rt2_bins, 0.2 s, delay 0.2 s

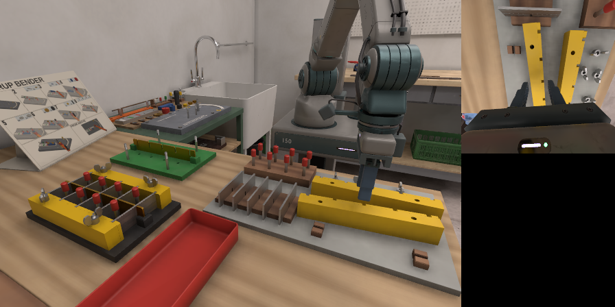R 533 189 97, 0 -1 -100, -99 -10 0, 40. Base. Camera 1043 167 371, -81 -43 -40, -46 89 -3

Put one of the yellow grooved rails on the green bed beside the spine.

0 128 128 125 128 128 128 163 128 128 128
